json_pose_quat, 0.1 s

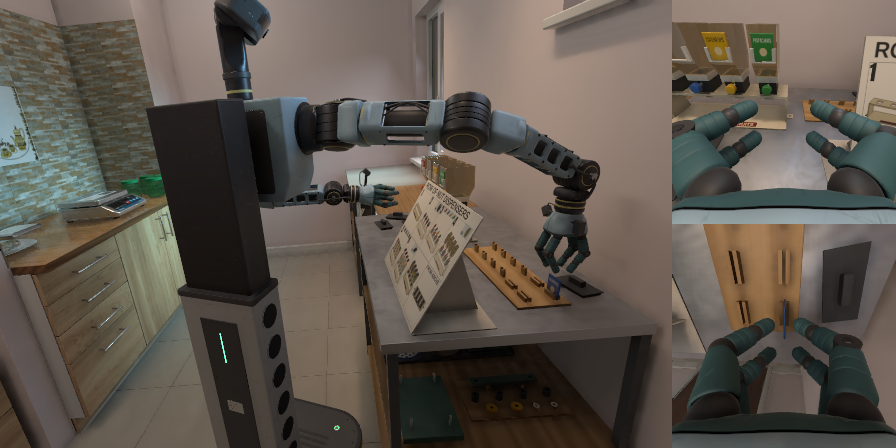R 216 -728 97, -2 6 -100, 40 -92 -6, 18, tips 19 -17 131, 19 17 131, -19 17 131, -19 -17 131. L 480 -276 196, 42 -90 -14, -91 -42 0, 48, tips 19 32 115, 19 -32 115, -19 -32 115, -19 32 115. Base. Camera -699 -552 494, 87 38 -30, 37 -92 -9
{"right": {"position": [0.216, -0.728, 0.097], "rotation": [0.031, -0.979, -0.203, 0.004], "gripper": 0.018, "thumb": [0.019, -0.017, 0.131], "index": [0.019, 0.017, 0.131], "middle": [-0.019, 0.017, 0.131], "ring": [-0.019, -0.017, 0.131]}, "left": {"position": [0.480, -0.276, 0.196], "rotation": [0.352, 0.639, -0.405, 0.551], "gripper": 0.048, "thumb": [0.019, 0.032, 0.115], "index": [0.019, -0.032, 0.115], "middle": [-0.019, -0.032, 0.115], "ring": [-0.019, 0.032, 0.115]}, "base": [0.000, 0.000, 0.000]}

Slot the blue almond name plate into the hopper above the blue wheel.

{"right": {"position": [0.215, -0.731, 0.096], "rotation": [0.027, -0.979, -0.202, 0.007]}, "left": {"gripper": 0.047, "thumb": [0.019, 0.033, 0.116]}}
